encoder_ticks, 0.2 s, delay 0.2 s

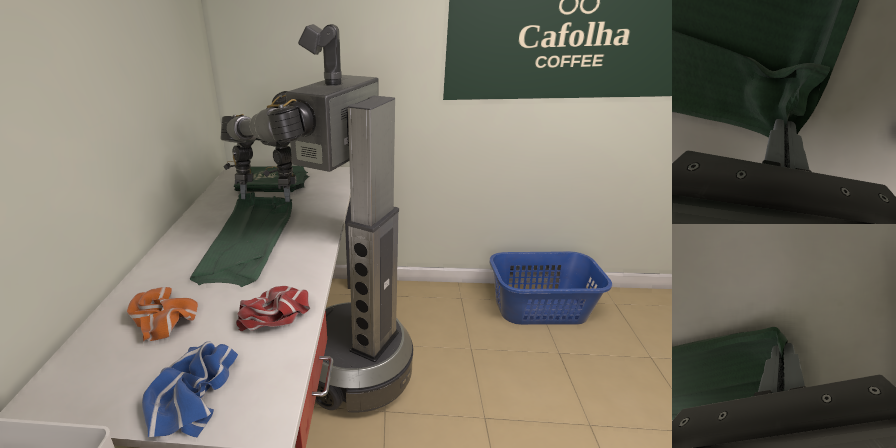R joints 82 -10 -122 56 -53 10 -45, 567 34 853, 3 13 -99, 46 -88 -10, 4. L joints 78 -10 -114 95 -69 -14 42, 364 -44 853, 0 0 -100, 45 -89 1, 2. Torso joints 827. Base. Camera -941 1428 1723, 51 -72 -46, -83 -56 -4
2981,1939,664,2689,1451,2166,1534,4,2936,1931,753,3127,1261,1891,2528,2,827,0,0,2048

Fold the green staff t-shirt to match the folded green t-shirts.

3042,1936,716,2743,1396,2201,1576,0,3030,1949,770,3260,1241,1949,2633,0,826,0,0,2048
